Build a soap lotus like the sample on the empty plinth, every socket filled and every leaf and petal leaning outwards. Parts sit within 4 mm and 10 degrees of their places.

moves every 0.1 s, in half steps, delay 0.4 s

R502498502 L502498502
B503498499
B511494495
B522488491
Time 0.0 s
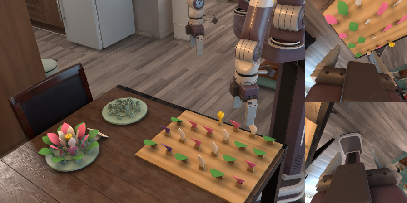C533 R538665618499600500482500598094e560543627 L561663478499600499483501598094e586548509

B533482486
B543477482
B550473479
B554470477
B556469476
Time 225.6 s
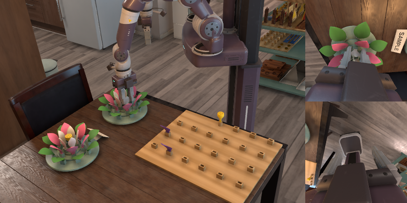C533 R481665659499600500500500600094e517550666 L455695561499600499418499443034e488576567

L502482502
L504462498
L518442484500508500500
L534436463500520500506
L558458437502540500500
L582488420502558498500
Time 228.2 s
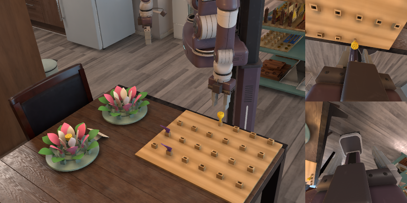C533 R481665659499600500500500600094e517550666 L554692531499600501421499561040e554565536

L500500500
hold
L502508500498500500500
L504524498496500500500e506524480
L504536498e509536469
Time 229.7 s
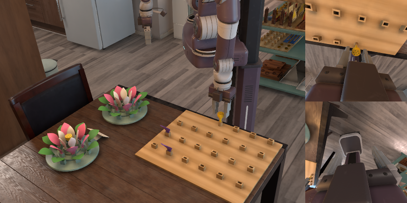C533 R481665659499600500500500600094e518550666 L555700531500600498421501561025e555573531

hold
hold
hold
L500500500
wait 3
Re498500500 Le496502518
Re496500500 Le493502533
Re496500500 Le492504537
L500494502e493496533
L500478502
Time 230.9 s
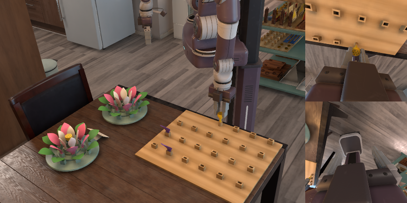C533 R481665659499600500500500600094e517550666 L555700531500600499421501561025e555573532

L500456500
L502432502500502498500
Re498500500 L492414497500500496500e479428554
Re500500500 L471404491500500496500e467420549
Re502500500 L439418482e458438540
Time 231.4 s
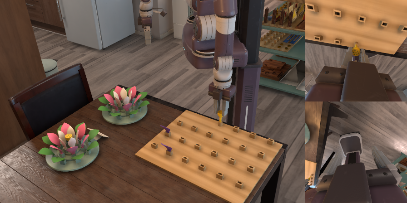C533 R481665659499600500500500600094e518550666 L555696531500600498421501561025e553569541

Re504500500 L406452475e450468515
Re506500501 L382480476e443490490
L373492484e439498488
L370494495e438504496
L370494509499500506500
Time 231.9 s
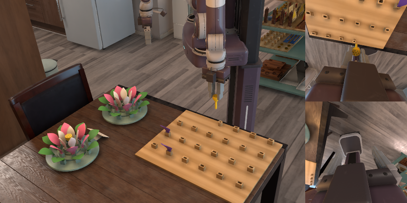C533 R481665659499600500500500600094e518550666 L540675526504600498421505561025e544553553

L371494522
Re490494499 L372494530e469504505
L376492538
L379492548
L384494557
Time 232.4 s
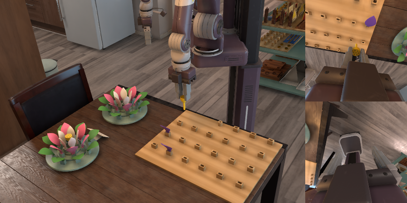C533 R481665659499600500500500600094e518551666 L509674527503600497421504561025e527554553

L387492565
L392490574
L400490581
L407490587504500504500
L414488594
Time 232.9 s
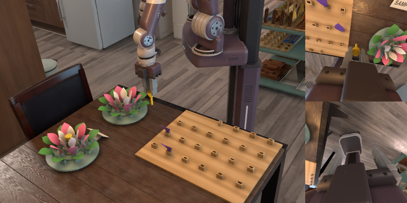C533 R481665659499600500500500600094e517550666 L478672540502600497421503561025e513558560

L429492590504500502500
L449504573
L469516549
L486520525
L497516508
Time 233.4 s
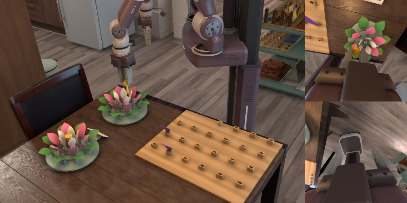C533 R481665659499600500500500600094e517550666 L453669564501600498421502561025e501561570

hold
hold
hold
hold
L502510500
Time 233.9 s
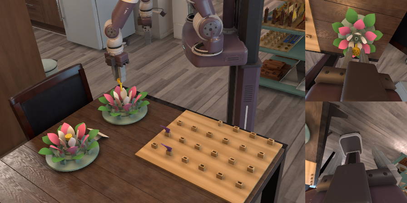C533 R481665659499600500500500600094e517550666 L450673569500600499421501561025e497565573

L502522500
L502538500498500500500
L502550502
L502552502
L502542500500500500500
L502528500
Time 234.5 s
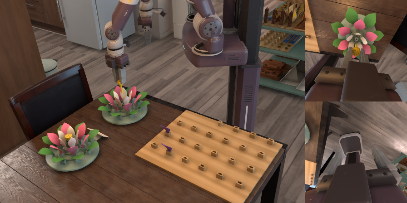C533 R481665659499600500500500600094e517550666 L450678569501600499421501561025e494567573

L502516500
hold
L502500500
hold
hold
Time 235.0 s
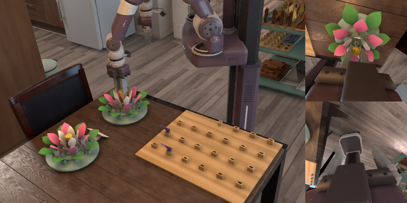C533 R481665659499600500500500600094e517550666 L450688569501600499421502561025e489574573

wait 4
L502502500
L502506500
L502508500
L502510500
L504514500
L504518500
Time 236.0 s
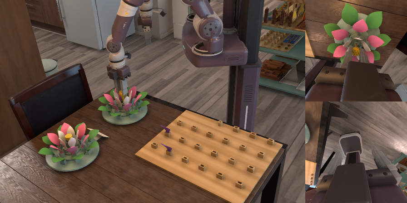C533 R481665659499600500500500600094e517550666 L450689569501600499421502561025e489575573

L502514500
L502510500
hold
hold
hold
